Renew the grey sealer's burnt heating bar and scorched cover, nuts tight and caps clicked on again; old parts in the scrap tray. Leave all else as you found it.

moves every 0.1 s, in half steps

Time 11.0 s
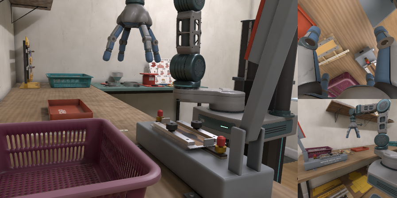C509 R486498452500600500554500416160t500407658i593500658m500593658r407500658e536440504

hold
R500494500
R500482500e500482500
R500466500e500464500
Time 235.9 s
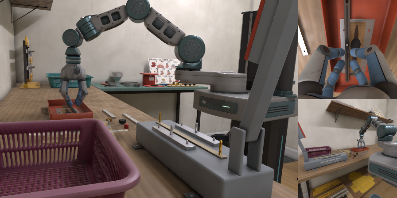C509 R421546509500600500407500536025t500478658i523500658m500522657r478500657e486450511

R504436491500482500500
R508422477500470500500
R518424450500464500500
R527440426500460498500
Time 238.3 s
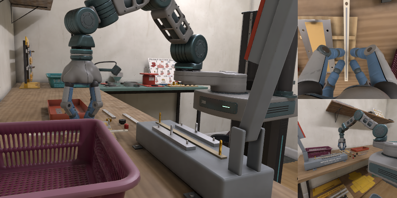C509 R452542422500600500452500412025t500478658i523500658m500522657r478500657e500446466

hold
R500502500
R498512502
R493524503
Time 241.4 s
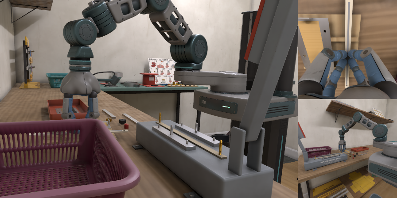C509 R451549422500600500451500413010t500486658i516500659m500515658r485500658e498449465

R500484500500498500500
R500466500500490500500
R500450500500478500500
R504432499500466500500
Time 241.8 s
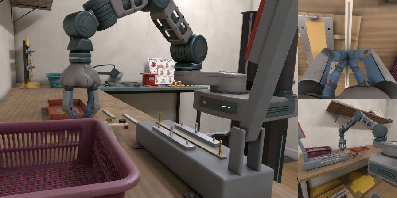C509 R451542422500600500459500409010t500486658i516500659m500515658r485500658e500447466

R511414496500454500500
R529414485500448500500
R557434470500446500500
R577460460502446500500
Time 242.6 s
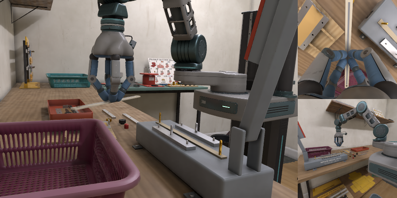C509 R477523409500600500535500406010t500486658i516500659m500515658r485500658e516435466

R593500453500448500500
R593500453500446498500e532500482
R593500453500446498500e530502479
R590500454500446500500e533500478
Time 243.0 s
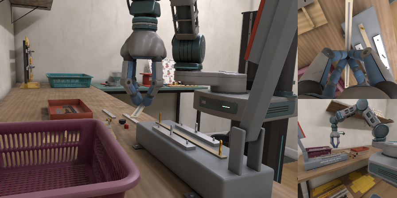C509 R498524399500600500569500428010t500486658i516500659m500515658r485500658e523435462

R591500452500446500500
R586504455500450498500
R575508461498456498500
R554518472498470500500
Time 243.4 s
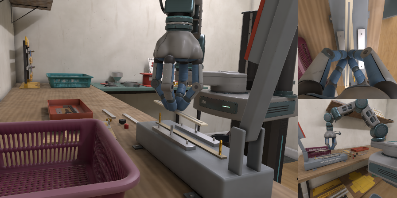C509 R516524389500600500591500458010t500486658i516500659m500515658r485500658e530435456

R529528485500486500500
R511526496
R502512498
hold
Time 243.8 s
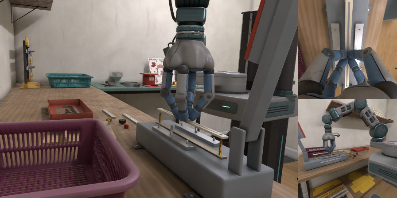C509 R520529387500600500593500464010t500486658i516500659m500515658r485500658e531436453

R500500500
hold
R498502502
R498506502500496500500
R498510502
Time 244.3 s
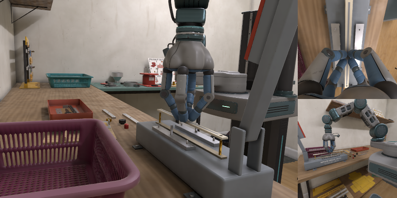C509 R520530388500600500594500465010t500486658i516500659m500515658r485500658e531436453

R500510500
R500510500
R500510500
R500510500
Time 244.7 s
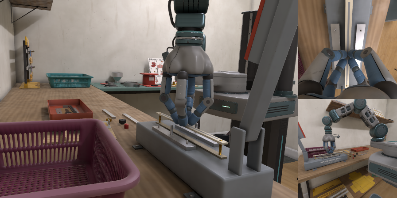C509 R520532388500600500594500466010t500486658i516500659m500515658r485500658e531437452

R500510500
R500512500
R500512500
R500510500
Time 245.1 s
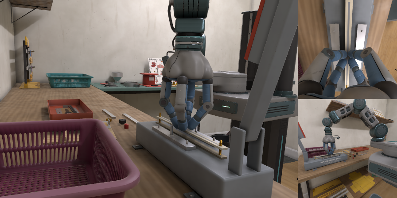C509 R520535387500600500594500465010t500486658i516500659m500515658r485500658e531438451

R500510500
R500510500
R500510500
R500508500
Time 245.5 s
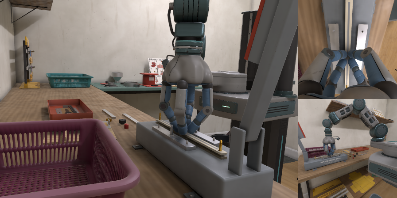C509 R520537387500600500594500465010t500486658i516500659m500515658r485500658e531439451

hold
hold
hold
Rt500513493i481500489m500482490r515500491
Rt500503496i492500494m500493495r505500495
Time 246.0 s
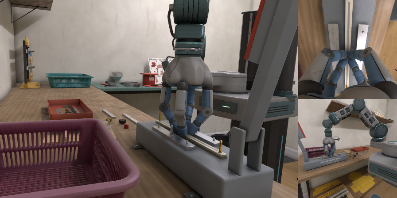C509 R520537387500600500594500465010t500486658i516500659m500515658r485500658e531439450

Rt500493499i505500498m500505499r494500499
Rt500489500i509500499m500510500r490500500
Rt500488501i511500500m500511500r489500501
Rt500494500i507500500m500507500r493500501
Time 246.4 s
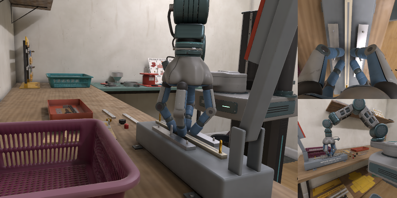C509 R520537387500600500594500466026t500477657i523500657m500522657r477500657e531439450

Ri503500500m500503500r498500500
hold
R500490502
R500474502t500503499i495500498m500495498r505500498
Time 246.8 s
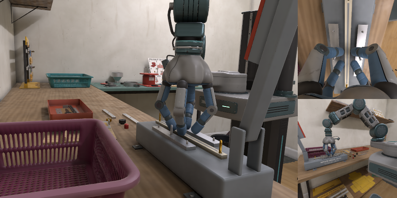C509 R520536388500600500594500465031t500475657i525500657m500525657r475500657e531438451

R491462513t500506498i490500496m500490496r510500496
R480454531t500499500i501500500m500501500r499500500
R465460554t500497501i504500502m500504502r496500502
R451474576
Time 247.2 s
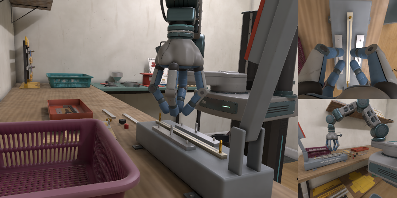C509 R516528394500600500594500465027t500476656i523500656m500522656r478500656e530434459

R442488589t500499501
R439496592
R439500592
R441500593
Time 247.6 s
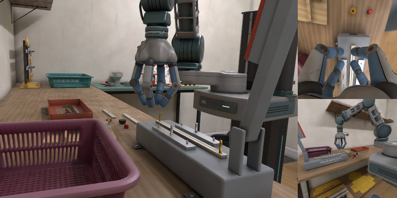C509 R501527416500600500594500466030t500475657i525500657m500525657r476500657e526430474

R442500591
R440500590e490498561
R439500592502502500500
R441500593
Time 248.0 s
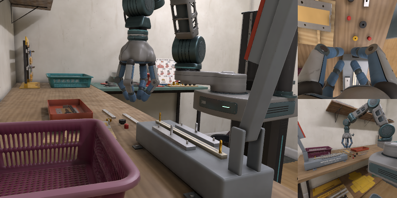C509 R488526436500600500594500465030t500475657i525500657m500525657r476500657e524428488

R442500591
R439500592
R439500594
R441500593500502500500
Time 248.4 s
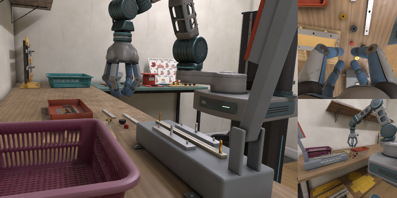C509 R475527456500600500594500465030t500475657i525500657m500525657r476500657e522428498

R442510589
R445528585
R454552569
R469574547
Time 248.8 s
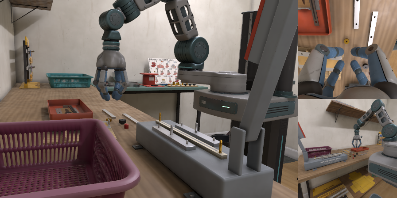C509 R465535473501600500593499464030t500475657i525500657m500525657r476500657e517430504

R483578525
R494564511
R500538502e486518497
R500516500
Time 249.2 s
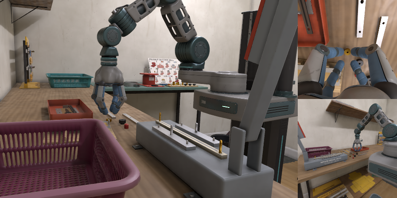C509 R463546475501600500593499464030t500475657i525500657m500525657r476500657e511435503

hold
R500500498
hold
hold
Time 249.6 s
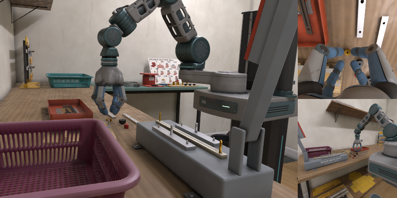C509 R463547475500600500593500464030t500475657i525500657m500525657r476500657e511435503

R500512500
R500526500
R500526502
R500520502
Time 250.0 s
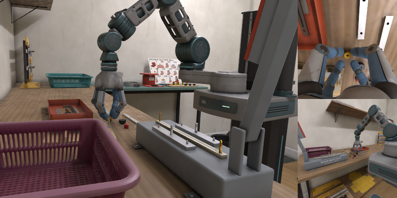C509 R463551475500600500593500464030t500475657i525500657m500525657r476500657e509437502

R502518500
R500516498
R500510500
hold
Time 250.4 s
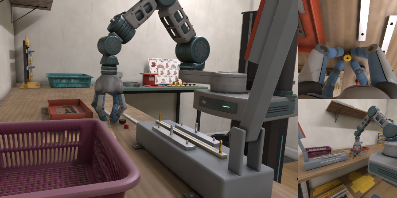C509 R463554475500600500593500464030t500475657i525500657m500525657r476500657e507438501

hold
hold
Rt500505500i495500500m500495500r505500500
hold
Rt500505500i495500500m500495500r505500500
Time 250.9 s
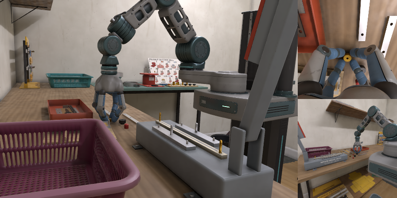C509 R463554475500600500593500464022t500479657i521500657m500521657r479500657e507438501

Rt500505500i495500500m500495500r505500500
Rt500505500i495500500m500495500r505500500
Rt500505500i495500500m500495500r505500500
Rt500501499i499500499m500498499r501500499
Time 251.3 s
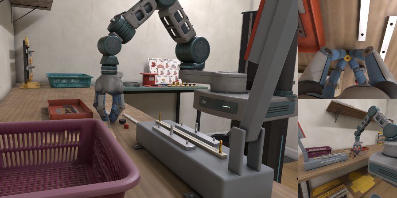C509 R463554475500600500593500464016t500483658i518500658m500518658r483500658e507438501

Rt500505497i492500496m500492496r508500496
Rt500509495i486500492m500485492r514500492
Rt500512494i482500490m500481490r518500490
Rm500482490
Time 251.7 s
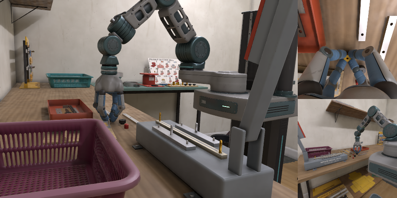C509 R463554475500600500593500464013t500484657i516500657m500516657r484500657e507438501

hold
hold
hold
R500498500
R500488500
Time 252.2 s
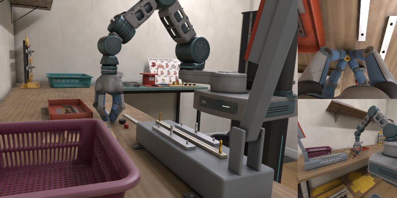C509 R463553475500600500593500464013t500484657i516500657m500516657r484500657e508438501

R500474500500496500500
R502452500500486500500
R502432498500476500500
R505412493500468500500
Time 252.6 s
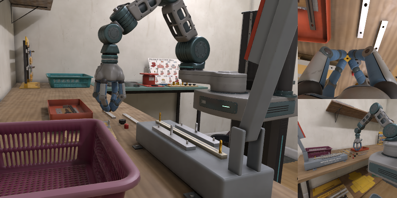C509 R463541475500600500597500476013t500484657i516500657m500516657r484500657e512434504

R511402484500462500500
R530416459500460500500
R547442434500460498500
R559472418500460498500
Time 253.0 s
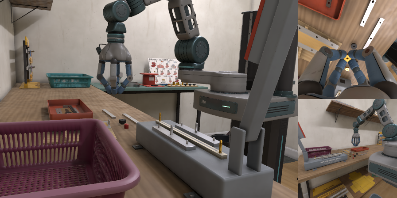C509 R471526465500600500600500506013t500484657i516500657m500516657r484500657e521428505

R564492410500460500500
R568500411500458500500
R568500411500458500500
R566500411500460498500
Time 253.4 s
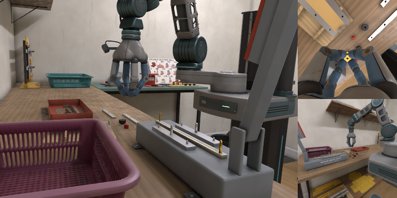C509 R484525448499600500595501533013t500484657i516500657m500516657r484500657e525427497

R566500411500460498500
R566500409500460500500
R566500411500460500500e509512451
R565500415500462500500
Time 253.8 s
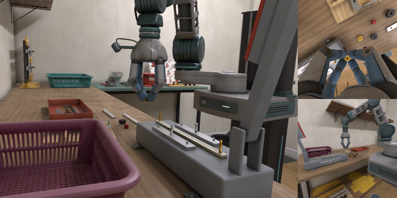C509 R500525426500600501578500562013t500484657i516500657m500516657r484500657e527428486

R557504425498466500500
R539516446498476500500
R522526472498488500500
R508520491
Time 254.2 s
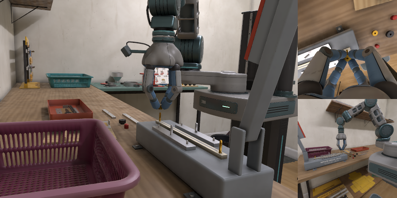C509 R507529416500600500568500573013t500484657i516500657m500516657r484500657e528430477

hold
hold
hold
R500500500500498500500
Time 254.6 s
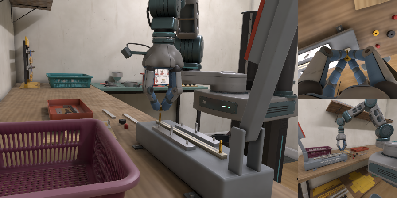C509 R507529416500600500568500573013t500484657i516500657m500516657r484500657e528430477

R500504500500486500500
R500508500500474500500
R500510500500480500500
R500510500
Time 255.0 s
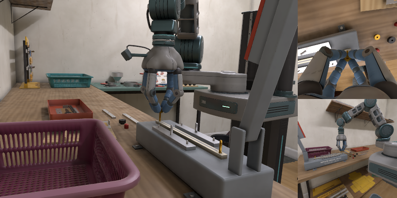C509 R507531416500600500558500582013t500484657i516500657m500516657r484500657e528431476

R500510500
R498510500500500500500
R498510500
R500510500
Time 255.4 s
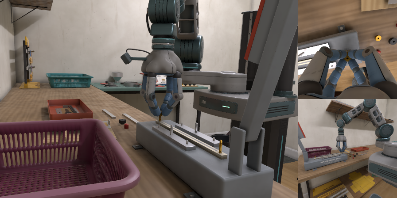C509 R507534416500600500558500582013t500484657i516500657m500516657r484500657e528431475

R502510500
R500510500
R500512500
R500510500
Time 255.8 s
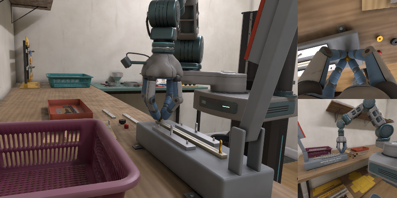C509 R507536416500600500558500582013t500484657i516500657m500516657r484500657e527432474

hold
hold
R500502500500512500500
R500502500500528500500
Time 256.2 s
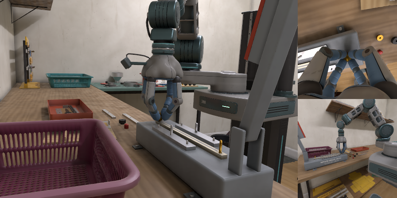C509 R507536416500600500563500578013t500484657i516500657m500516657r484500657e527432474

R500500500500560500500i484499492m500482490
R500502500500592500500
R500502500500606500500
R500502500500608500500
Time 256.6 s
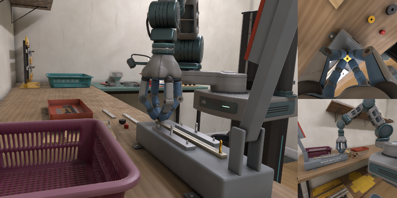C509 R507536416500600500597500522013t500484657i516500657m500516657r484500657e527432473

R500502500500608500500e500508502
R500502500500608500500
R500502500500608500500
R500502500500608498500
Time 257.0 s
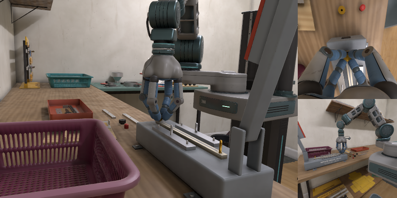C509 R507536416500600500583500445013t500484657i516500657m500516657r484500657e527432473

R500502500500610498500
R500502500500610500500
R500502500500608500500
R500502500500608500500
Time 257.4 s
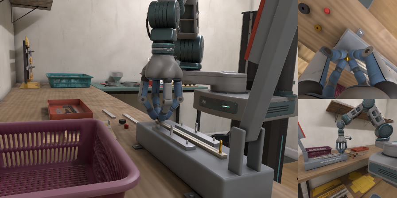C509 R507536416500600500517500401013t500484657i516500657m500516657r484500657e527432473

R500502500500608500500
R500502500500608500500
R500502500500608500500
R500502500500608500500e500504502
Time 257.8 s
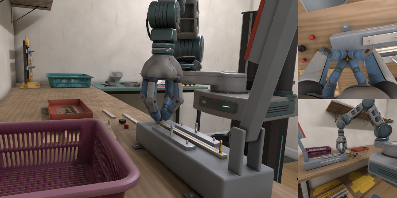C509 R507536416500600500441500420013t500484657i516500657m500516657r484500657e527431473

R500502500500608500500
R500502500498610500500
R500502500500610500500
R500502500500608500500
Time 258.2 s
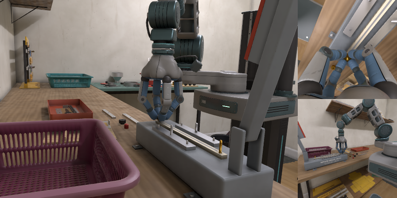C509 R507536416500600500401500488013t500484657i516500657m500516657r484500657e527431473

R500502500500608500500
R500502500500608500500
R500502500500608500500i484499492r516499492
R500502500500608500500e500504502
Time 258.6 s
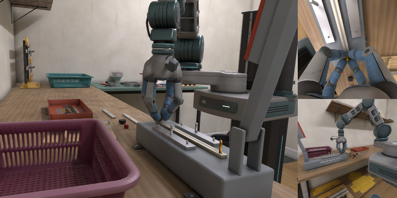C509 R507536416500600500423500564013t500484657i516500657m500516657r484500657e527430472

R500502500500608500500
R500502500500608500500
R500502500500610500500
R500502500500602500500
